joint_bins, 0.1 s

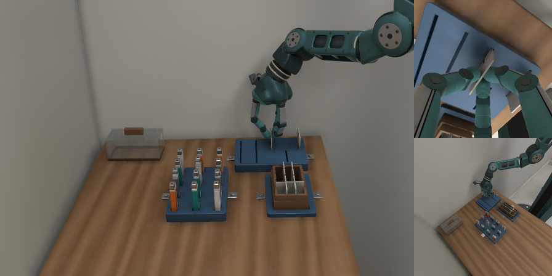R joints -2 14 68 33 -55 123, 497 62 57, 0 0 -100, -70 -72 0, 5, tips 0 -12 153, 9 5 153, -8 5 153. Torso joints 831. Base. Camera -398 1017 686, 69 -57 -44, -66 -75 -6

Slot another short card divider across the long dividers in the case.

128 128 128 128 128 128 0 128 133 127 122 125 126 128 127 126 128 128 128 128
